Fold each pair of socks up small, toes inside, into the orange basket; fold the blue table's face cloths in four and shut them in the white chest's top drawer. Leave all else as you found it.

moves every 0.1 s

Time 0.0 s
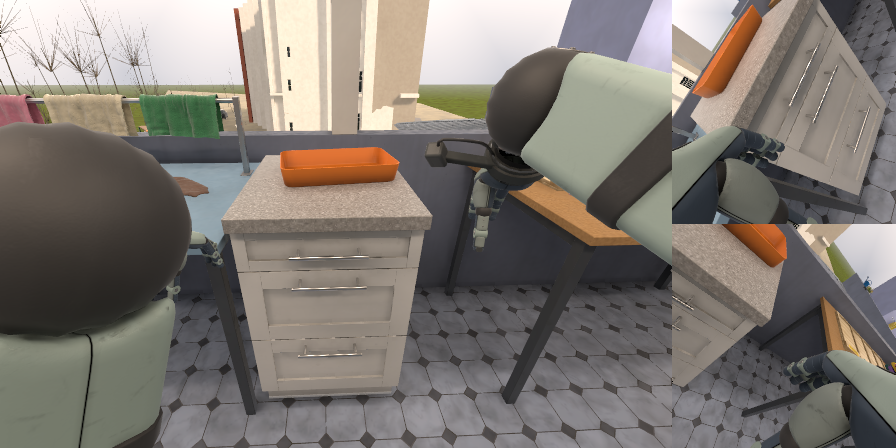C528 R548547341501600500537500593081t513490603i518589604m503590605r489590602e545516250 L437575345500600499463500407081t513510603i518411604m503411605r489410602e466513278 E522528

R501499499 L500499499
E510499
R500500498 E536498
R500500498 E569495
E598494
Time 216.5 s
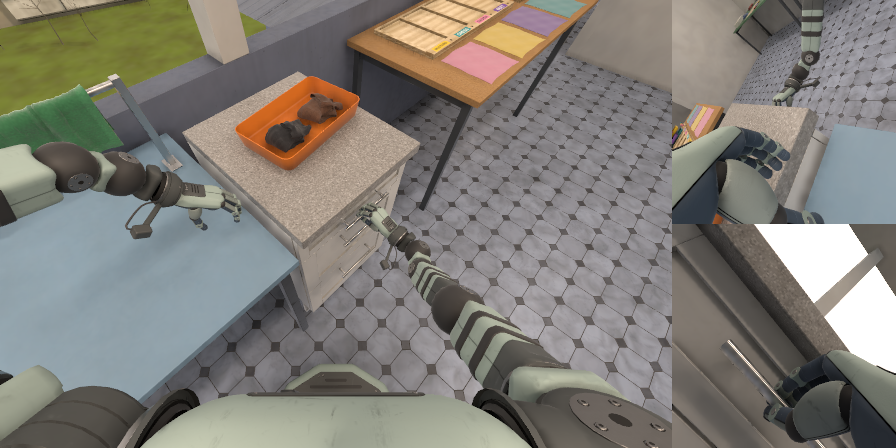C558 R516678374440553560462415537000t513535603i518546605m503545605r489549602e552627286 L433628335501600500406500465056t512495604i518426605m503427605r489426602e381549272 E500557

hold
hold
hold
hold
Rt506531481r501493497
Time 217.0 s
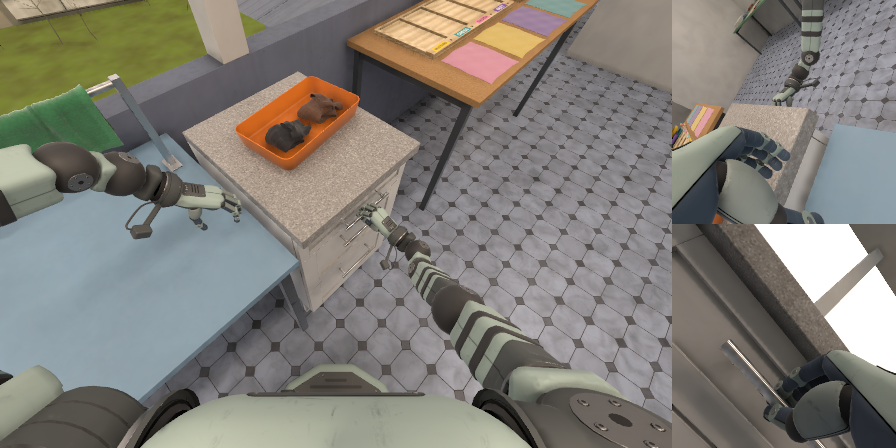C558 R516678374440553560462415537000t513535603i518546605m503545605r489549602e552627286 L433628335501600500406500465056t512495604i518426605m503427605r489426602e381549272 E500557

hold
hold
R503496497t505532480r501495498
R504496496
R505496494
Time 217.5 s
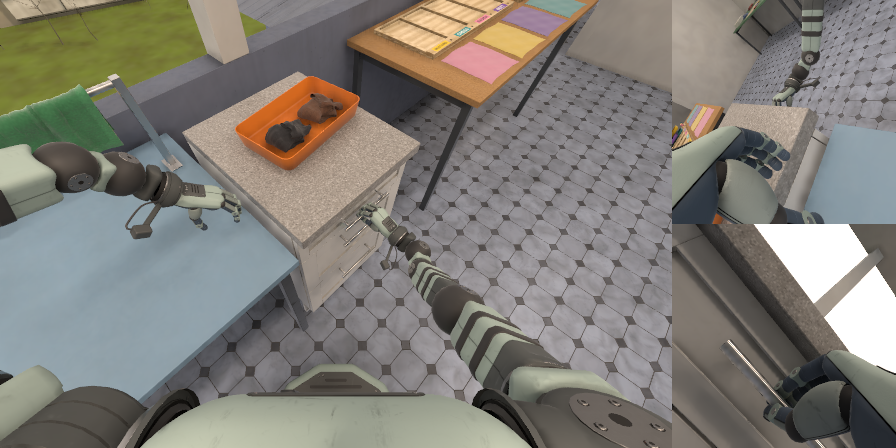C558 R516678374440553560462415537000t513535603i518546605m503546605r489549602e552627286 L433628335501600500406500465056t512495604i518426605m503427605r489426602e381549272 E500557

R507496493
R508496491
R510496490
R512496488
R514496486
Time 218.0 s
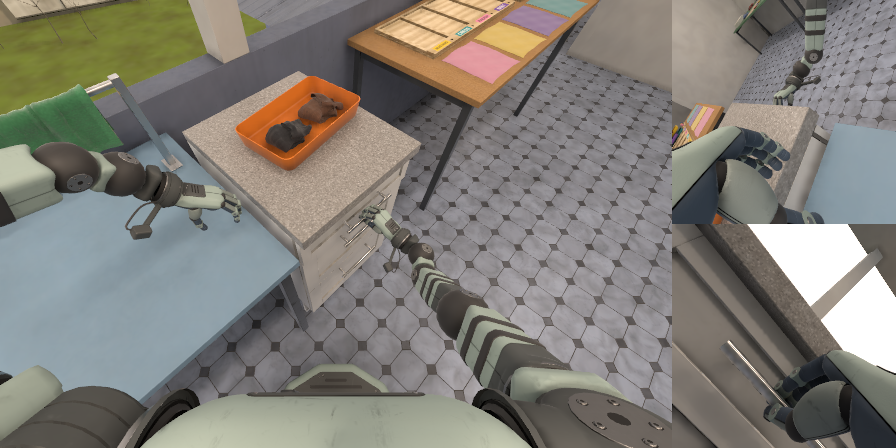C558 R519678371440553559462415538000t513535603i518546605m503546605r489549602e554628283 L433628335501600500406500465056t512495604i518426605m503427605r489426602e381549271 E500557

R516496484
R516496484
R515495486
R514495486
R516495484
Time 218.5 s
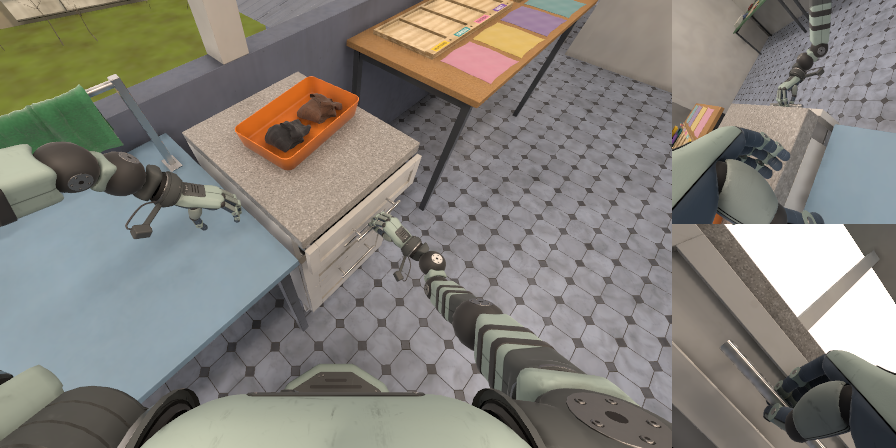C558 R525678365440553559462415538000t513535603i518546605m503545605r489549602e561630280 L433628335501600500406500465056t512495604i518426605m503427605r489426602e381549272 E500557

R518495482
R519495480
R520495480
R519495481501500501500
R518495481
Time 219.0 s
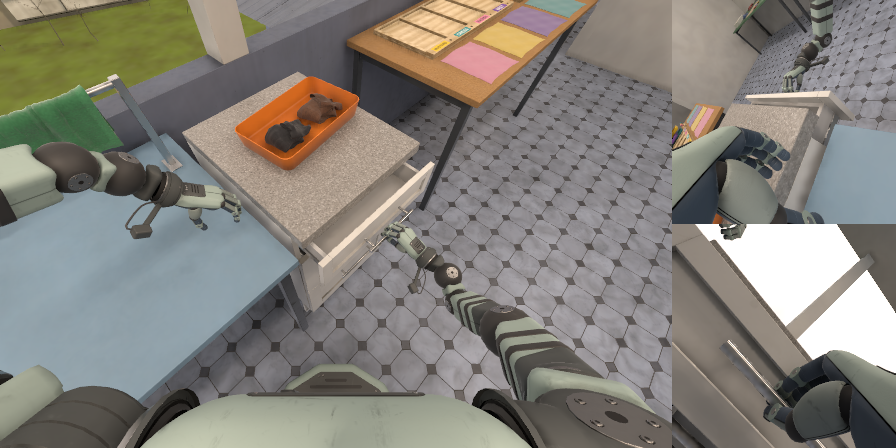C558 R534678356440553560462415538000t513535603i518545605m503545605r489549602e572629277 L433628335500600500406500465056t512495604i518426605m503427605r489426602e380549272 E500557

R518495481
R518495481
R518495481
R518495481
R518495481
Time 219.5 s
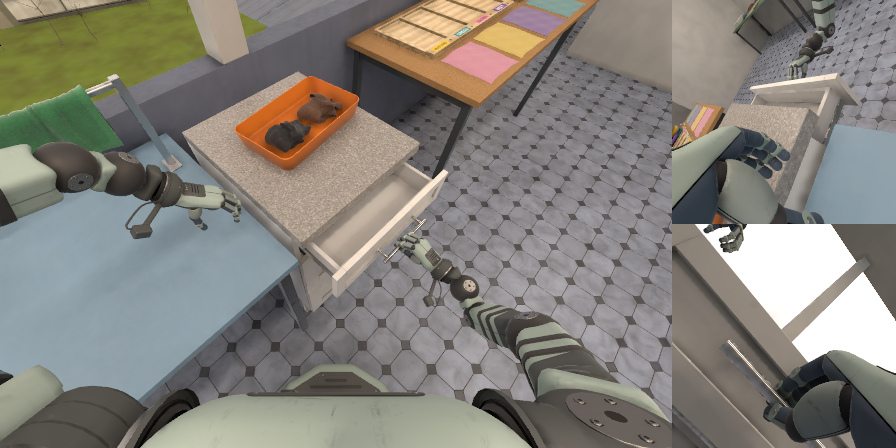C558 R543678347440553559463415538000t513535603i518545605m503545605r489549602e582627273 L433628335500600500406500465056t512495604i518426605m503427605r489426602e380549272 E500557

R518495481
R518495481
R519495481
R518495481
R518495481
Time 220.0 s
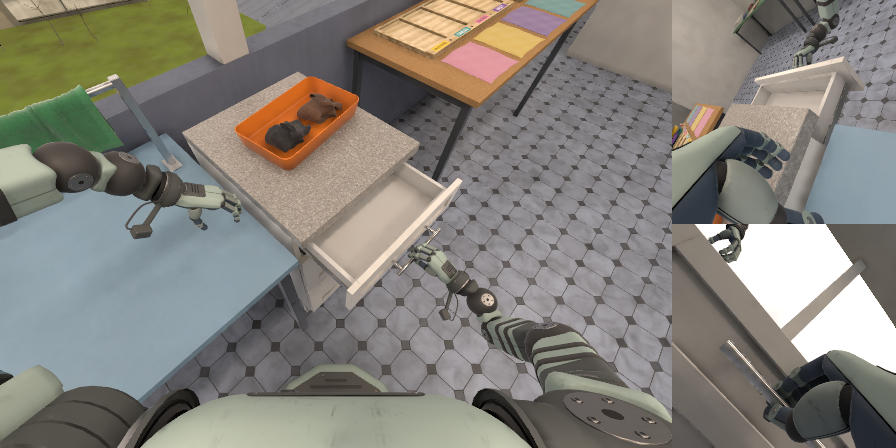C558 R552678338440553559463415538000t513535603i518545605m503545604r489549602e588626269 L433628335500600500406500465056t512495604i518426605m503427605r489426602e380549272 E500557

R518494481
R518494481
R518495482
R516495483
R514495485
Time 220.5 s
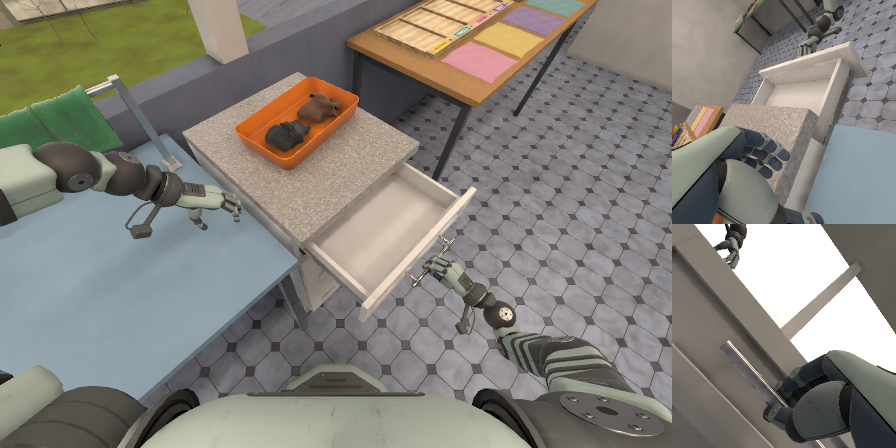C558 R560678330440553559463415538000t513534603i518545605m503545604r489548602e592625263 L433627335500600500406500465056t512495604i518426605m503427605r489426602e380549272 E500557

R512495487
R508495491
hold
hold
R501495498
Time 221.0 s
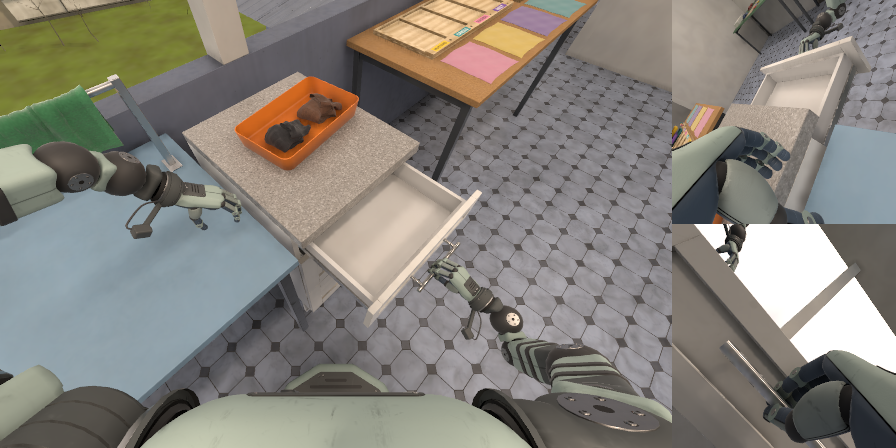C558 R562678328440553559463415538000t513534603i518545605m503544604r489548602e593625260 L433627335500600500406500465056t512495604i518426605m503427605r489426602e380549272 E500557

hold
R502495497
R503495495
R505495494
R506495493
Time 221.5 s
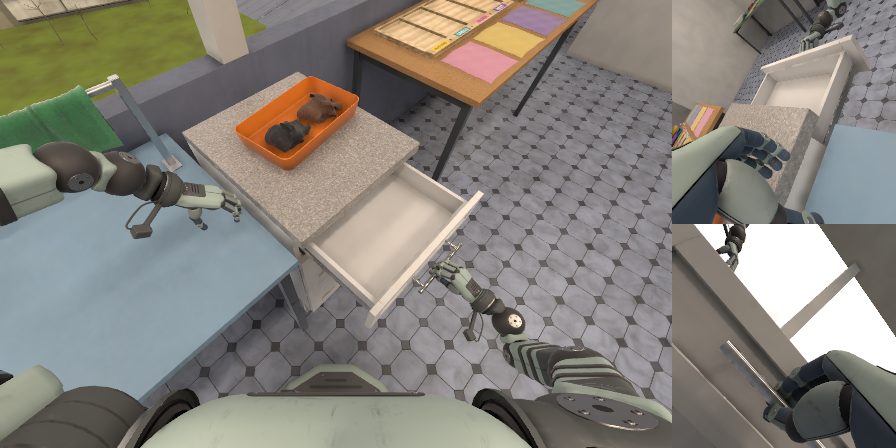C558 R563678327439553559463415538000t513534603i518545605m503545604r489548602e594625259 L433628335500600500406500465056t512495604i518426605m503427605r489426602e380549272 E500557

R506495493
R505495494
R505495494
R505495494
R505495493
